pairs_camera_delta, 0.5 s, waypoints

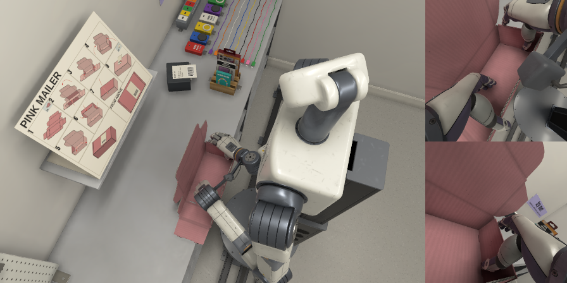R 30 32 1433, -23 9 97, -67 -73 -9, 89, tips 17 -4 124, 21 99 126, 4 103 125, -13 103 122, -27 98 105. L 8 222 1355, 38 49 79, 56 56 -62, 94, tips 16 6 124, 21 -102 125, 4 -103 126, -12 -103 122, -27 -101 104. Base. Camera 2122, 1 -42 -91

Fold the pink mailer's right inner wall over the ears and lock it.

R: position x=+6 y=-9 z=+4 rotation rx=+0.1 ry=-5.5 rz=-18.0 grip=-1 thumb thumb_x=-3 thumb_y=-1 thumb_z=+0 index index_x=+1 index_y=-3 index_z=+1 middle middle_x=+0 middle_y=+1 middle_z=+0 ring ring_x=+0 ring_y=+0 ring_z=+0 little little_x=-1 little_y=+3 little_z=-2 | L: position x=+2 y=+4 z=+5 rotation rx=-0.9 ry=+1.8 rz=-0.5 grip=-2 thumb thumb_x=-1 thumb_y=-3 thumb_z=+1 index index_x=+0 index_y=+0 index_z=+0 middle middle_x=+0 middle_y=+0 middle_z=+0 ring ring_x=-2 ring_y=-7 ring_z=-2 little little_x=+0 little_y=-1 little_z=-1 | base forward=+0 left=+1 turn_left=+0.0
